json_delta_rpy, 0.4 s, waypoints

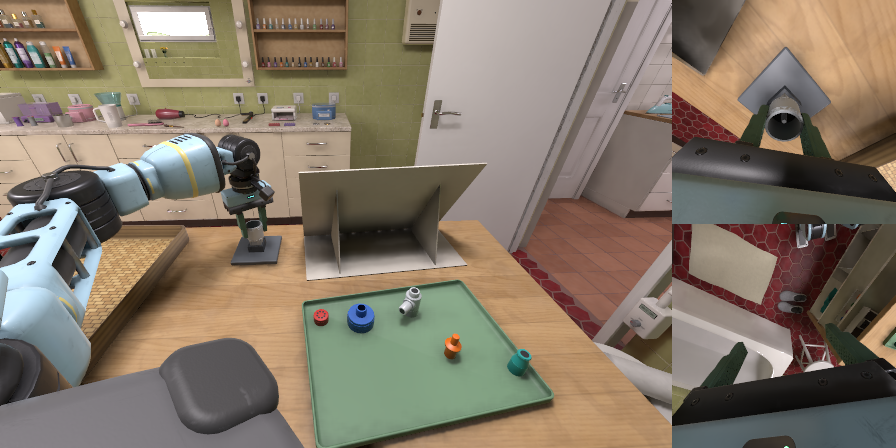R 355 -336 254, 0 0 -100, 0 100 0, 110. L 434 664 77, 1 0 -100, -99 10 -1, 43. Base. Head 48 32. Camera 187 67 473, 57 63 -53, 74 -67 0

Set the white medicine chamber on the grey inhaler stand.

{"right": {"position": {"x": 0.0, "y": -0.1, "z": 0.0}}, "left": {"position": {"x": 0.0, "y": 0.0, "z": -10.0}, "grip": 0.30}, "base": {"forward": -0.1, "left": 0.0, "turn_left": 0.0}, "head": {"pan": -0.1, "tilt": 0.0}}
